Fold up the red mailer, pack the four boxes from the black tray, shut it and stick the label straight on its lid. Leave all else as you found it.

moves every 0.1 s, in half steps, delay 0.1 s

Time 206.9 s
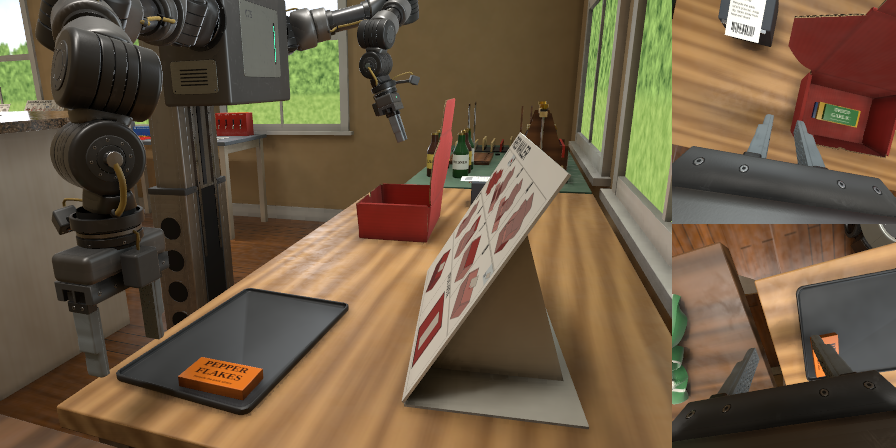C515 R440571374500600500536500593074e418477426 L546538601532594489468500405030e552443653

R502500500
hold
hold
hold
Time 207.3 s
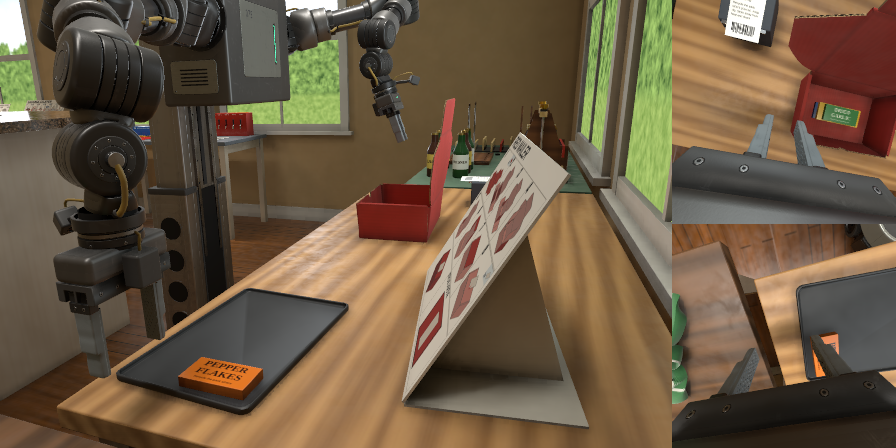C515 R441571374500600500536500593074e419477426 L546538601532594489468500405030e552443653

R475498510
R453498520
R441498523
R451498519
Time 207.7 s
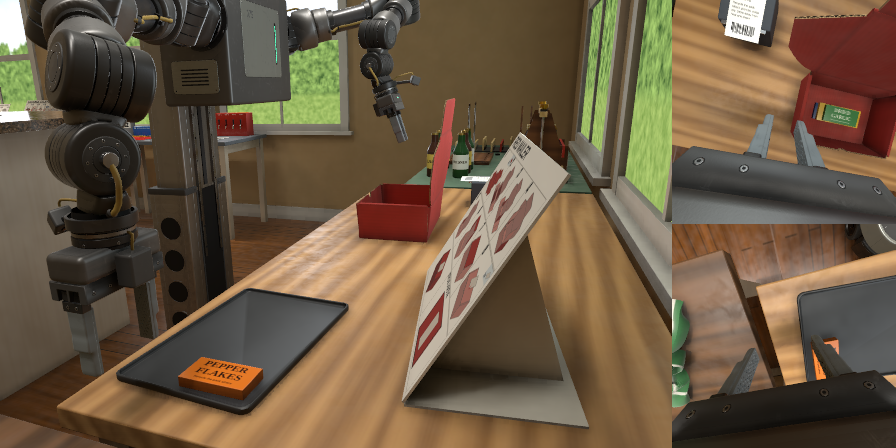C515 R435571376500600500536500593074e409474426 L547539601532594489468500405030e552443653

R470498511
R489498506500498500500
hold
hold
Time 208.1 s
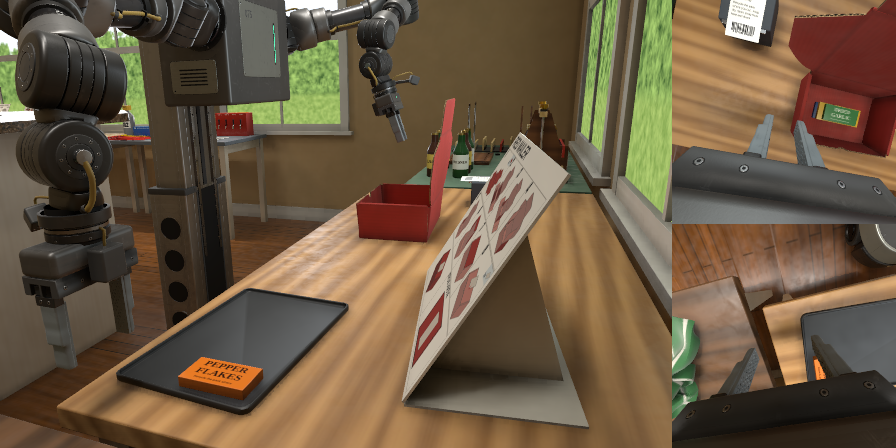C515 R430571378500600500535500594074e405471427 L546538601532594489468500405030e552443653

hold
hold
R500500500
R500500500
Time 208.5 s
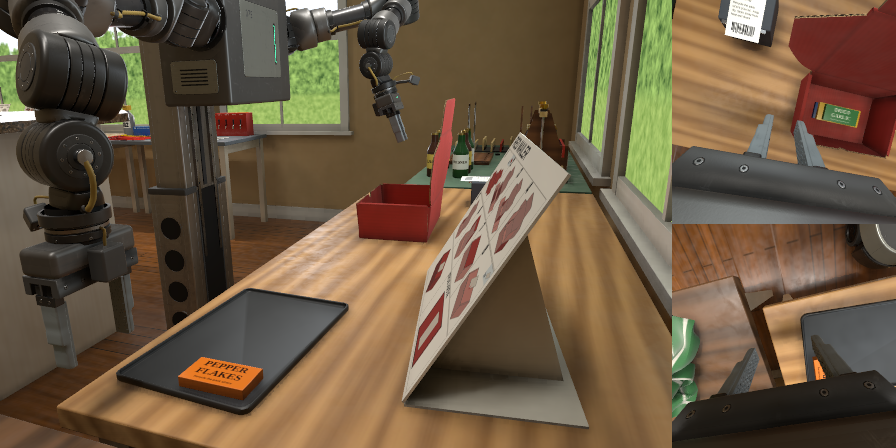C515 R430571378500600500535500594074e405471427 L546538601532594489468500405030e552443653

hold
R498500500
hold
hold
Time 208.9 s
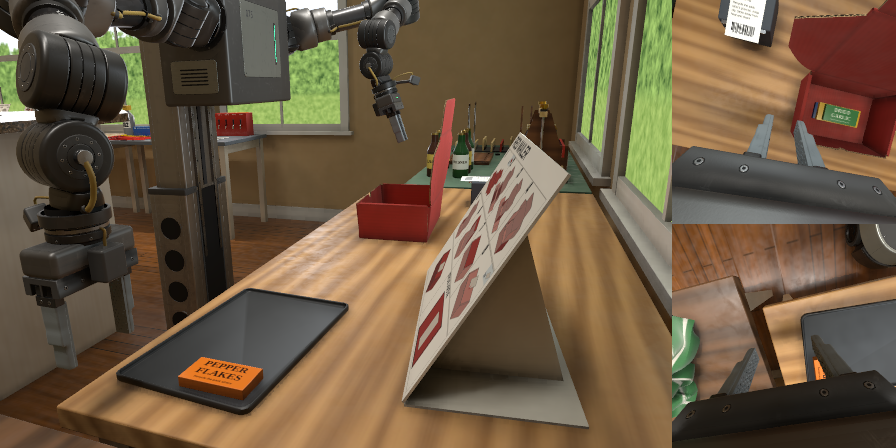C515 R430571378500600500535500594074e405471427 L546538601532594489468500405030e552443653

hold
R527500489
R551500479500502500500
R565500474
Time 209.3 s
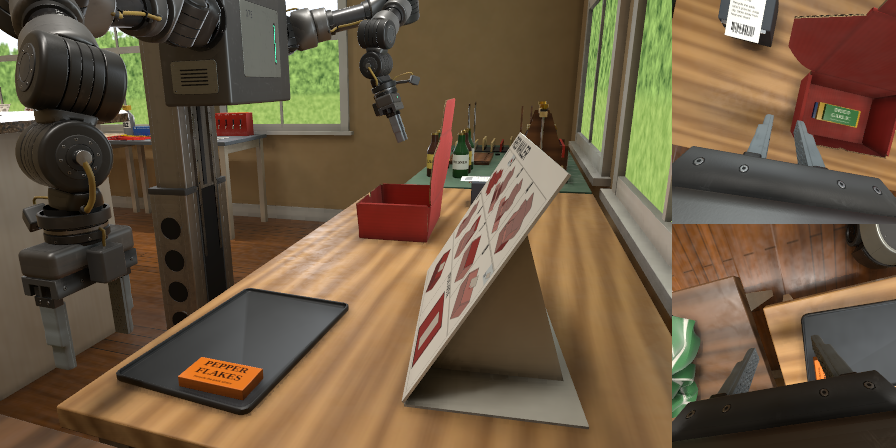C515 R432571377500600500535500594074e410474426 L546538601533594489468500405030e552443653

R557500478e575520497
R534500488
R513498496
hold
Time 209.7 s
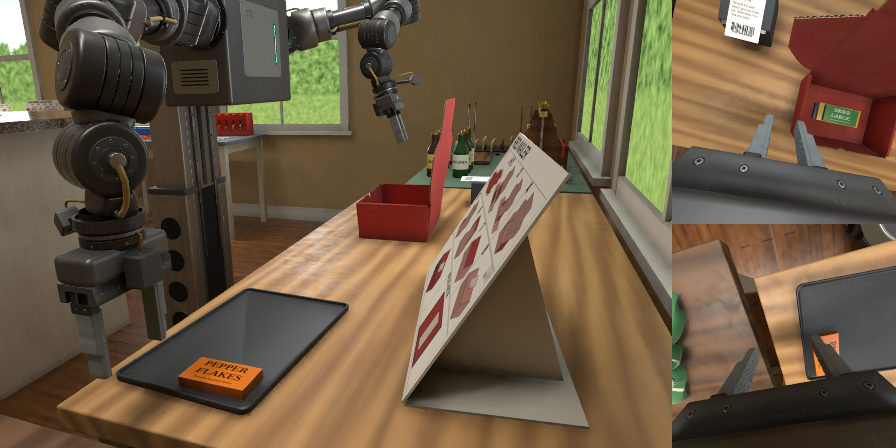C515 R442571374500600500536500593074e420477426 L547539601532594489468500405030e552443653

hold
hold
R471500511
R441500523
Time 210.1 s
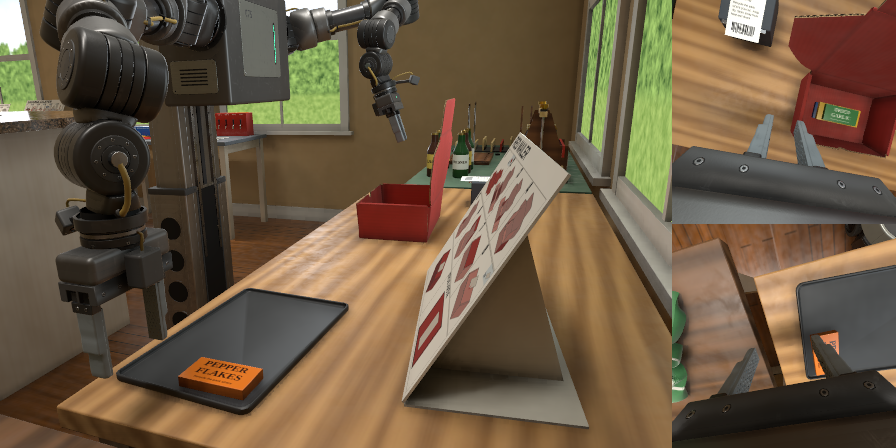C515 R441571374500600500536500593074e418476426 L546538601532594489468500405030e552443653

R426498527
R437496525
R462498515
hold
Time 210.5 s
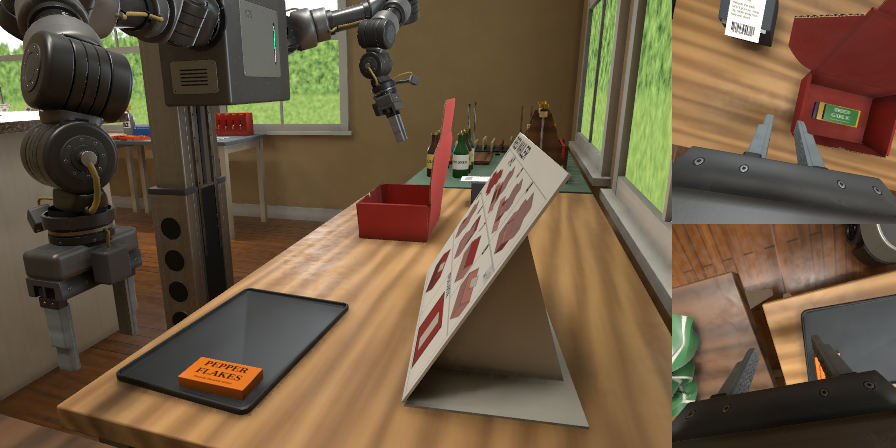C515 R428571379500600500536500593074e404470427 L546538601533594489468500405030e552443653

hold
hold
hold
R525498492
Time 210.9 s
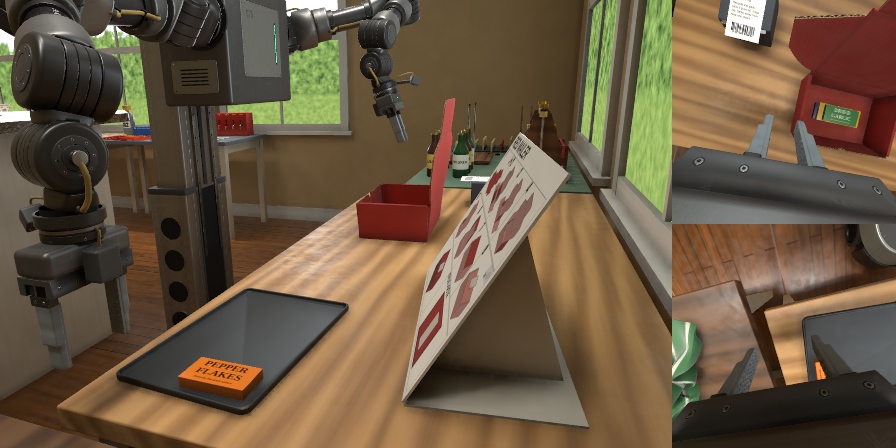C515 R428571379500600500536500593074e404471427 L547539601532594489468500405030e552443653

R552498483
R568500480
R558500482
R534500488
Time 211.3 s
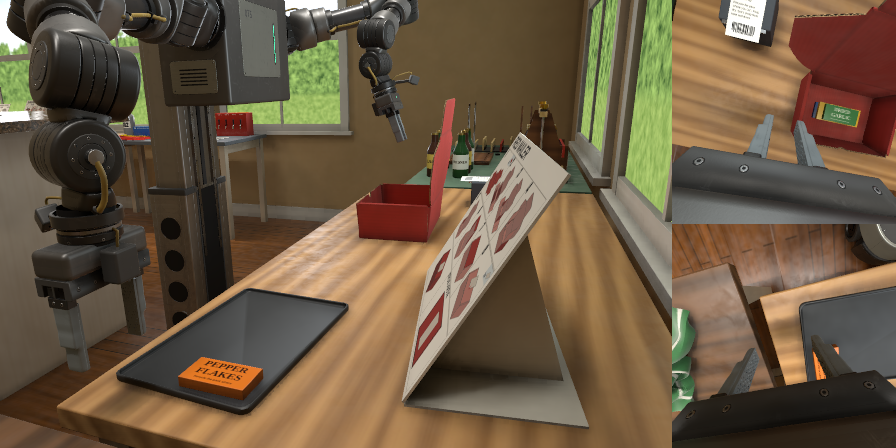C515 R437571376500600500536500593074e415475426 L546538601532594489468500405030e552443653

hold
hold
hold
hold
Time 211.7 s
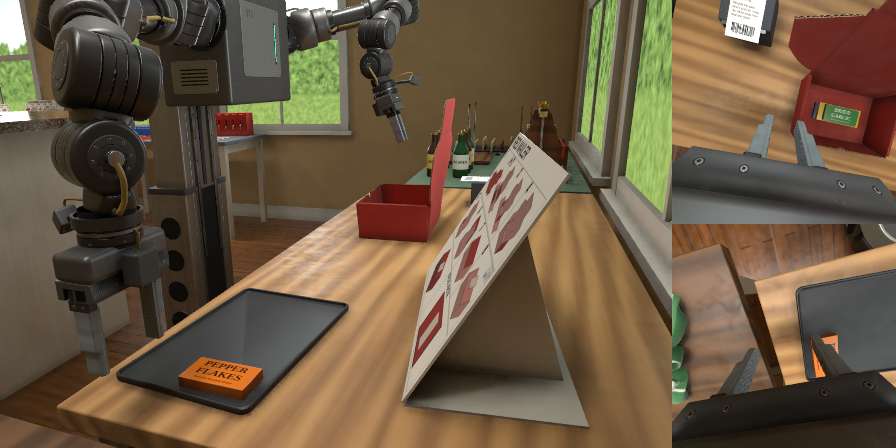C515 R440571375500600500536500593074e417476426 L546538601533594489468500405030e552443653

R529502489
R553502479
R563504479502500500500e633538515
R553504480e632540526
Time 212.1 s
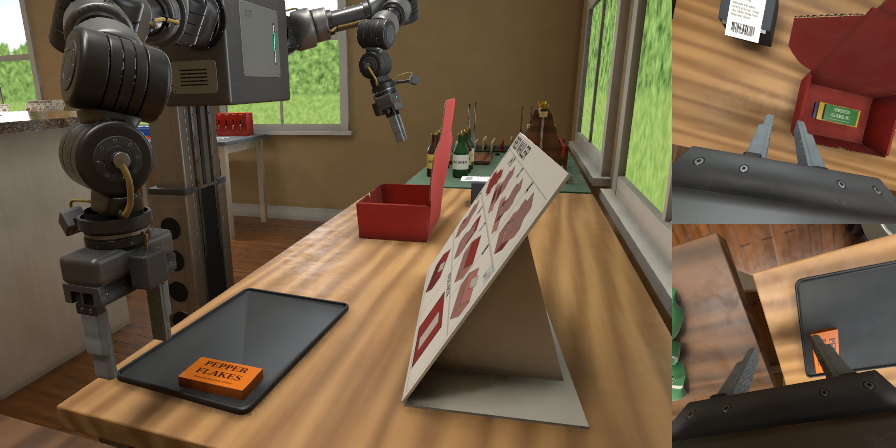C515 R446571372500600500536500593074e432481427 L546538601533594489468500405030e552443653

R538498483498500500500e591530523
R521494490e545516514
hold
hold
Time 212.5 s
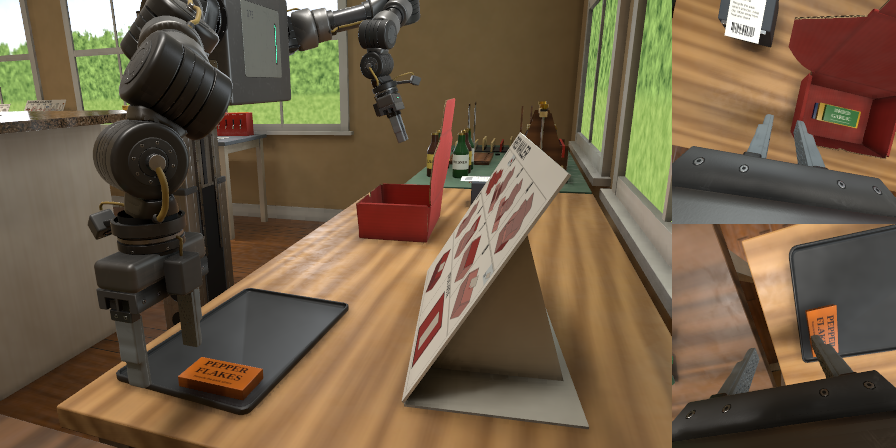C515 R453571370500600500536500593074e444485430 L547539601532594489468500405030e552443653

hold
hold
Re489492496
R498498500e480484489
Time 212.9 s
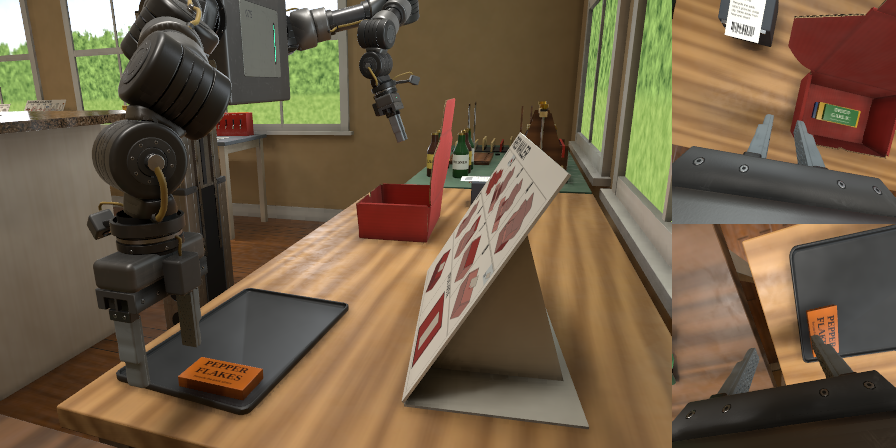C515 R452571369500600500536500593074e444484430 L546539601532594489468500405030e552443653

R496498501e474480488
R473502511e436476481
R449502519e389466479
R433496522500498500500
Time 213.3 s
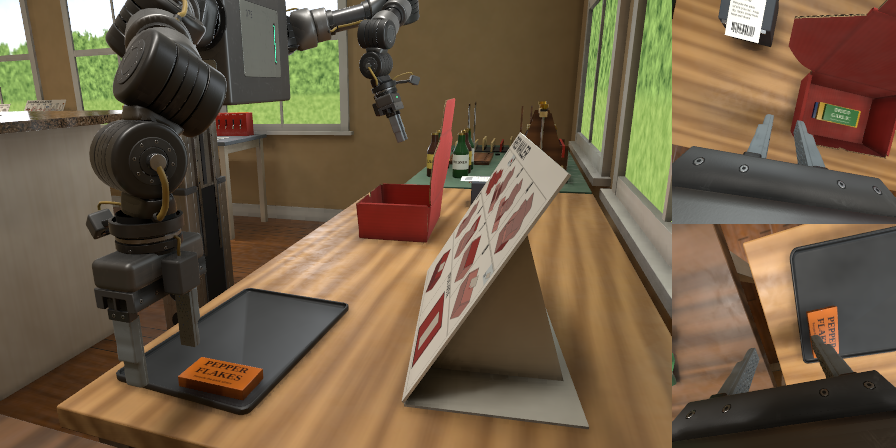C515 R450572371500600500536500593074e431479427 L547539601532594489468500405030e552443653

R437494523
R460496517
R483498509
R500500502
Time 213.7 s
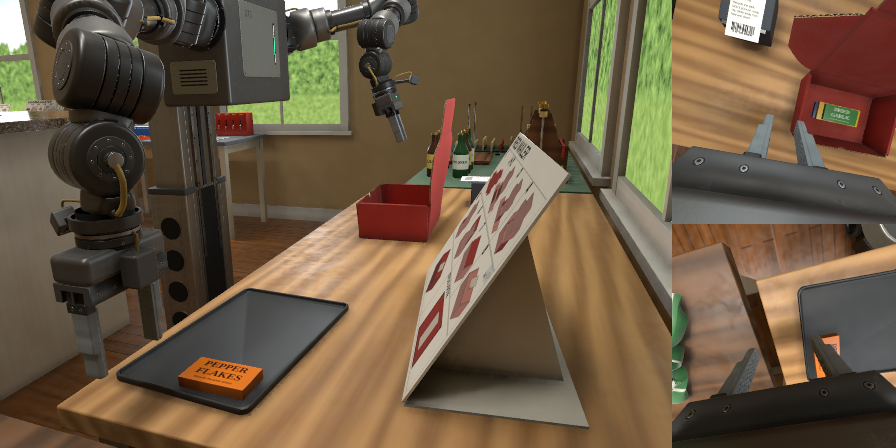C515 R439571374500600500535500594074e417475426 L546538601533594489468500405030e552443653

hold
hold
R525500492
R552500483
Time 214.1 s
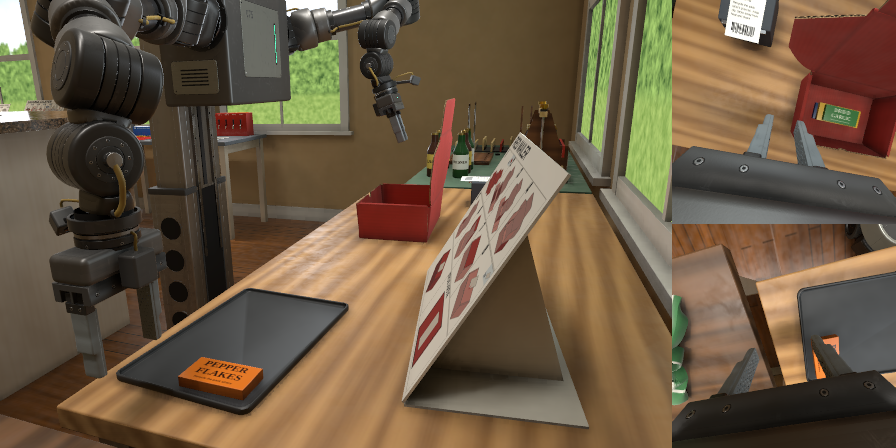C515 R439571374500600500535500593074e419476426 L546538601532594489468500405030e552443653

R568502480
R560502481
R536498488
R515496493
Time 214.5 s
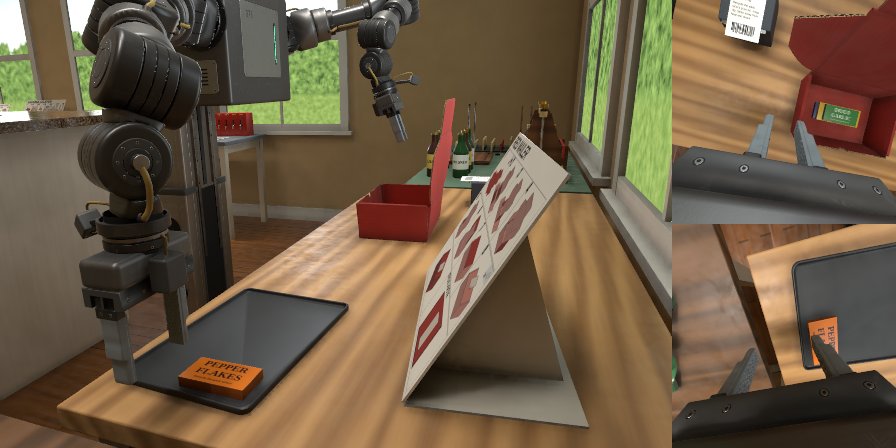C515 R451572371500600501535499594074e440482429 L547539601532594489468500405030e552443653

hold
hold
hold
hold
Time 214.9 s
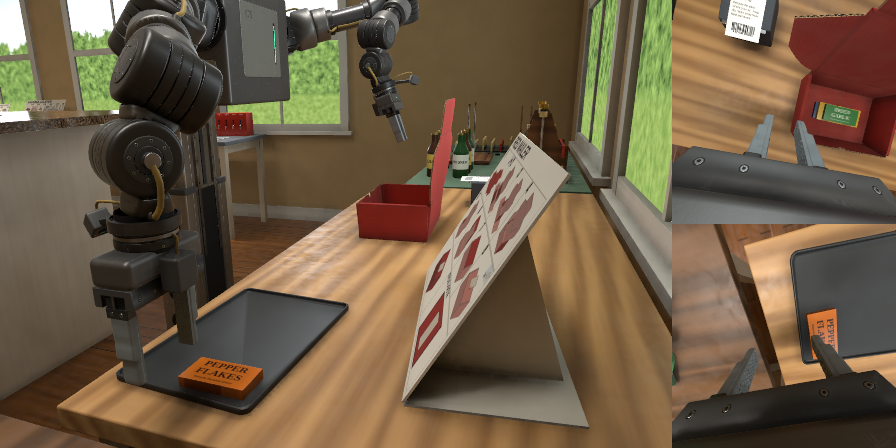C515 R451571370500600500535500594074e441483429 L546538601533594489468500405030e552443653

R502500500500502500500
R502500502
hold
hold
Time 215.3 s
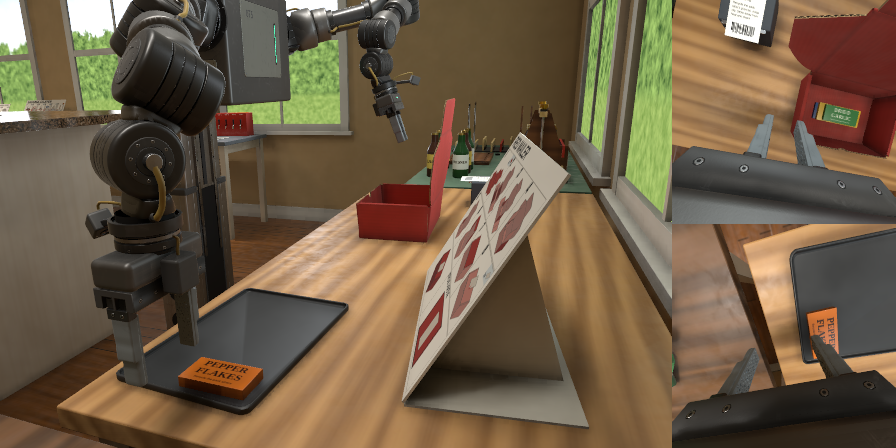C515 R452571370500600500536500593074e441483429 L546538601532594489468500405030e552443653

hold
hold
R470502511e432482483
R443500522500498500500e376466475
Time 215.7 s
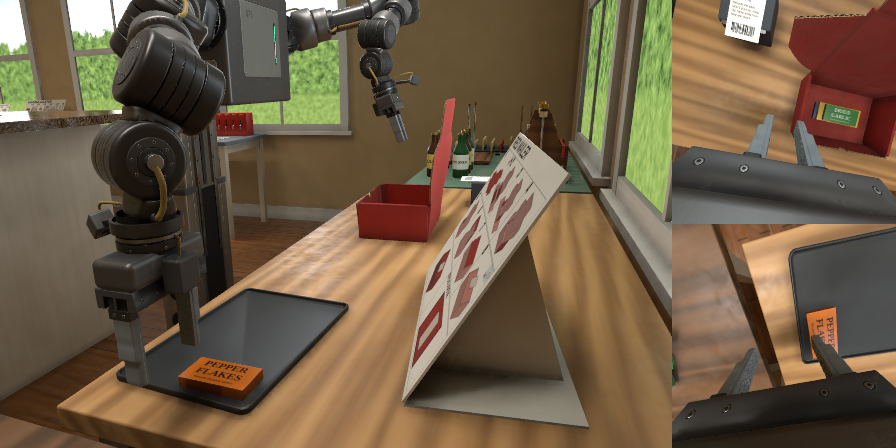C515 R451572371500600501536499593074e438482428 L547539601532594489468500405030e552443653

R427492521
R429494525
R451496519
R478498512
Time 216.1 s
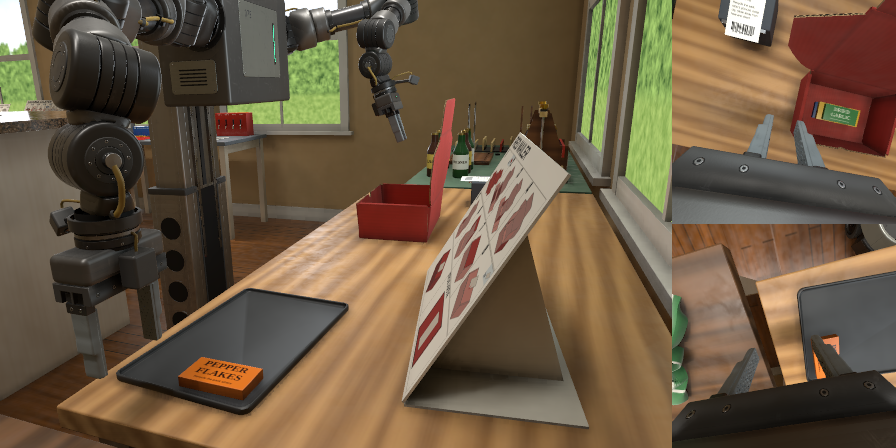C515 R437571375500600500536500593074e414475426 L546538601533594489468500405030e552443653

hold
hold
hold
hold
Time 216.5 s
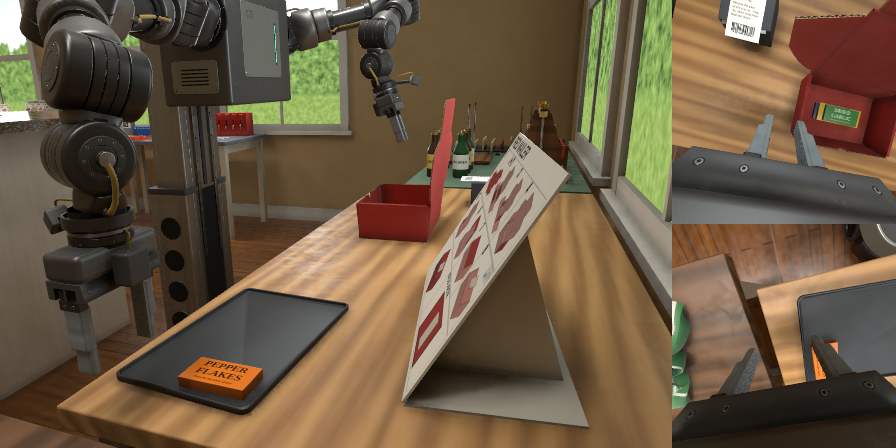C515 R437571376500600500535500594074e413475426 L546538601532594489468500405030e552443653

R500498500
R498498500
hold
hold
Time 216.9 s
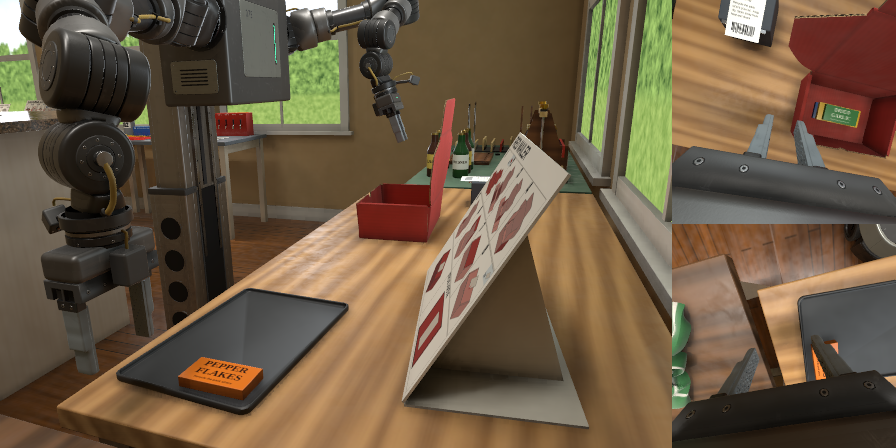C515 R437571376500600500535500593074e413475426 L546538601532594489468500405030e552443653

hold
R525500490
R551500479
R565502476
R557500480
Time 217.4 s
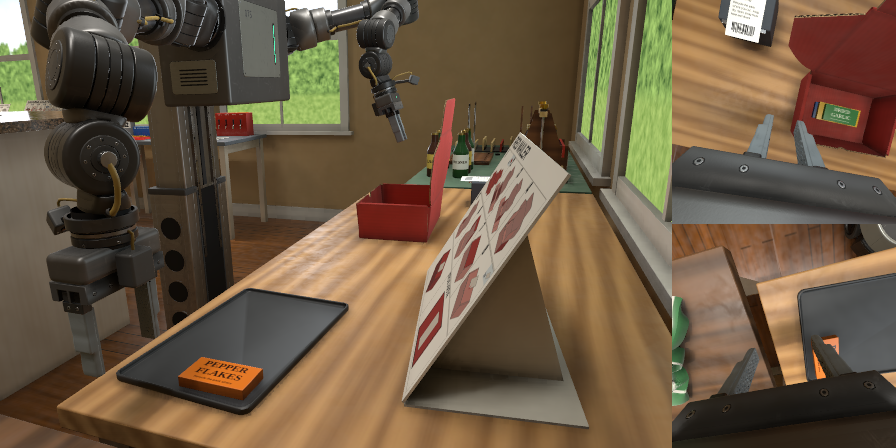C515 R442571373501600500535499594074e425479426 L546538601533594489468500405030e552443653

R534498488
R513498496498502500500
hold
hold
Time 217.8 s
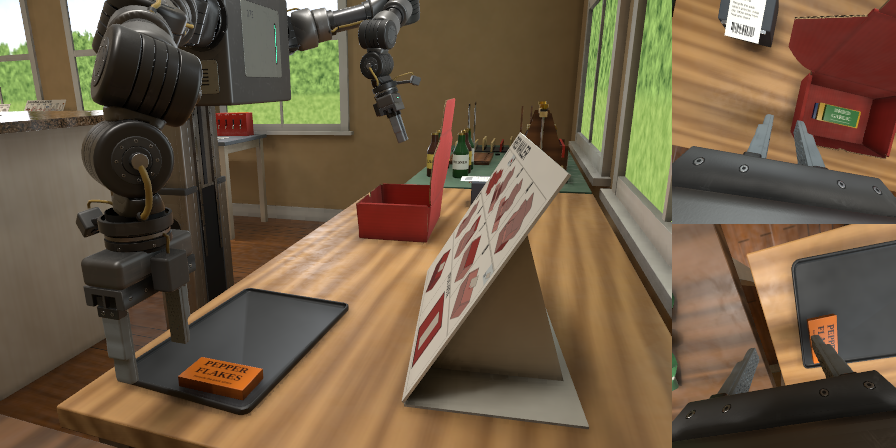C515 R449571371500600500536500593074e434481427 L547539601532594489468500405030e552443653

hold
hold
hold
R502498500
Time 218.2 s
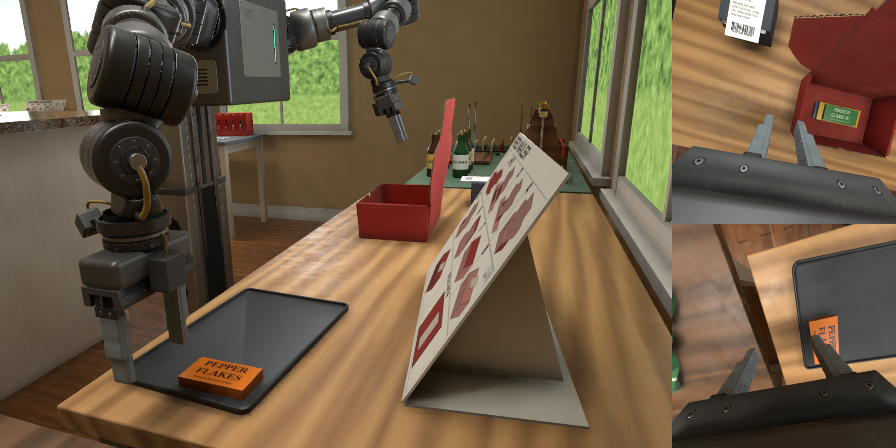C515 R448571371500600500536500593074e434481427 L546538601532594489468500405030e552443653

hold
R502500500
hold
hold
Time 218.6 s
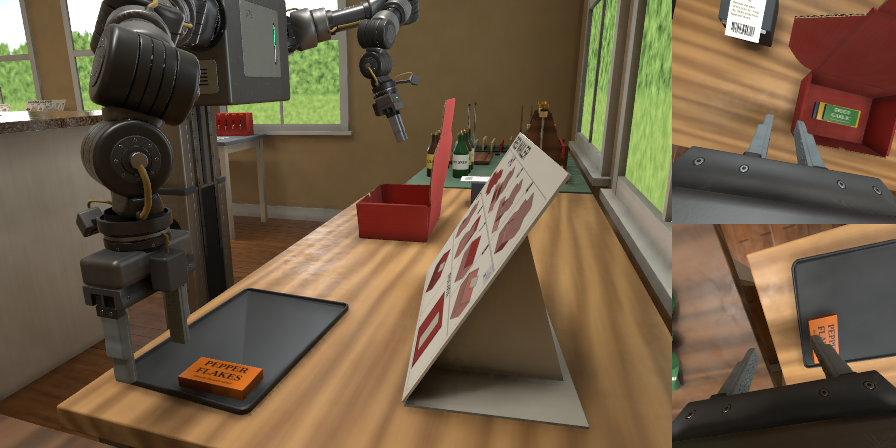C515 R449571371500600500536500593074e435481428 L546538601532594489468500405030e552443653

hold
R466500514
R433500526500498500500
R417492527
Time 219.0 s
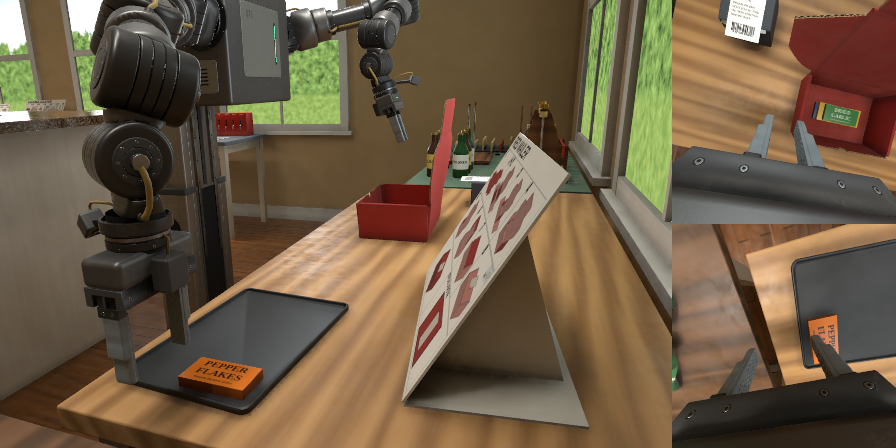C515 R445572373500600500536500593074e422479426 L547539601532594489468500405030e552443653

R428494529
R455496520
hold
hold
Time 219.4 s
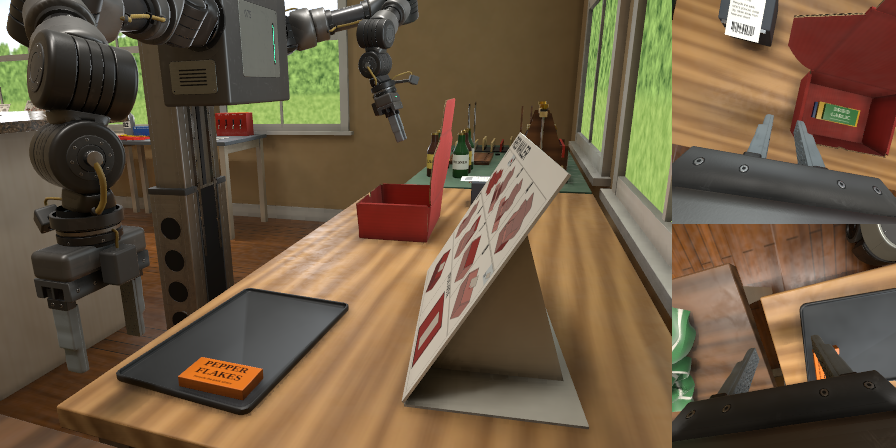C515 R433571377500600500535500594074e408474426 L546538601533594489468500405030e552443653

hold
hold
hold
hold
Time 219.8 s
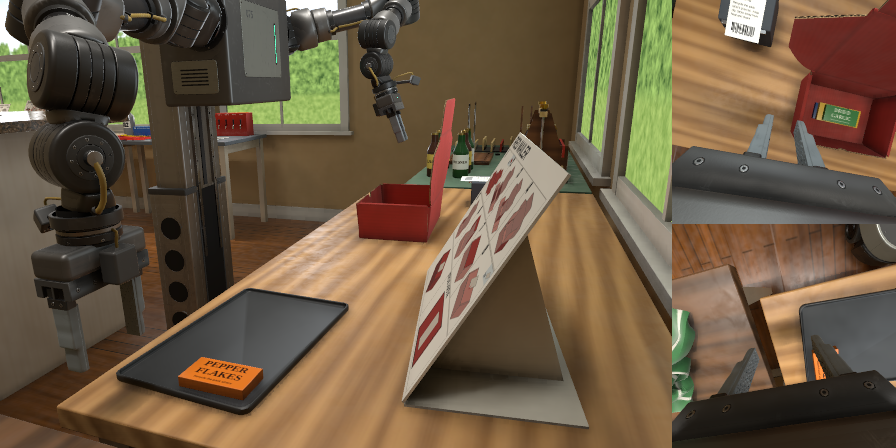C515 R433571377500600500535500594074e409474426 L546538601532594489468500405030e552443653

R498498500
R496500501
hold
hold
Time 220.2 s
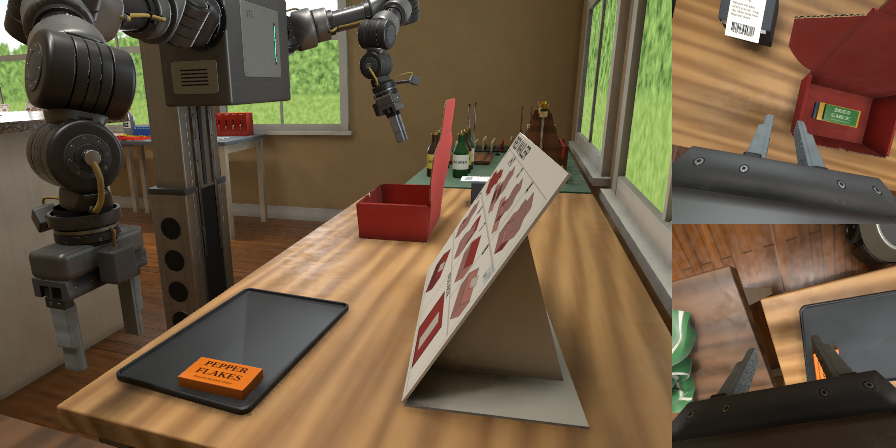C515 R433571377500600500535500594074e408474426 L546539601532594489468500405030e552443653

hold
R500498500
R510498496
R532498488
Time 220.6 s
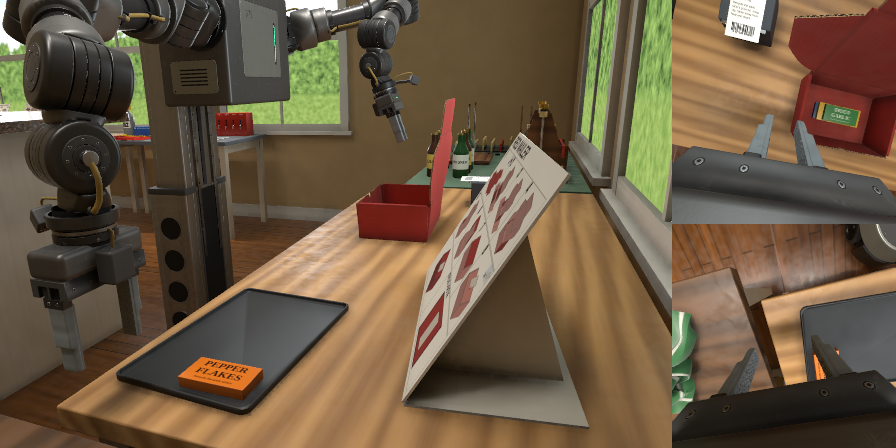C515 R433571377500600500535500594074e409474426 L546538601532594489468500405030e552443653

R553500480
R561502479e585524497
R551502481
R530498489
